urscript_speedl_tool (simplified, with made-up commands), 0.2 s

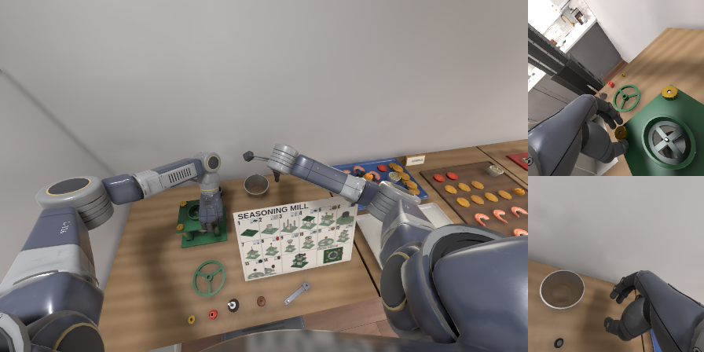R 55 540 430, 0 100 0, 20 0 98, 32, tips 15 23 124, 24 70 125, 6 70 126, -10 40 66, -21 39 60. L -195 625 271, -1 100 0, -4 0 100, 26, tips 16 -25 125, 24 -66 125, 6 -66 125, -10 -43 56, -22 -42 51. Base. Camera 763, 0 79 62, 100 0 0

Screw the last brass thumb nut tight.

right: speedl(in_tool([0.000, 0.000, 0.000, 0.00, 0.00, 0.00]), a=5)
right: rq_move(171)
right: set_thumb([0.000, 0.000, 0.000])
right: set_index([0.000, 0.000, 0.000])
right: set_middle([0.000, 0.000, 0.000])
right: set_ring([0.000, 0.000, 0.000])
right: set_little([0.000, 0.000, 0.000])
left: speedl(in_tool([0.000, 0.000, 0.000, 0.01, 0.00, -1.77]), a=5)
left: rq_move(172)
left: set_thumb([-0.003, 0.005, 0.000])
left: set_index([0.000, 0.000, 0.000])
left: set_middle([0.000, 0.000, 0.000])
left: set_ring([0.002, 0.008, 0.025])
left: set_little([0.002, 0.005, 0.012])
set_base([0.000, 0.000, 0.00])
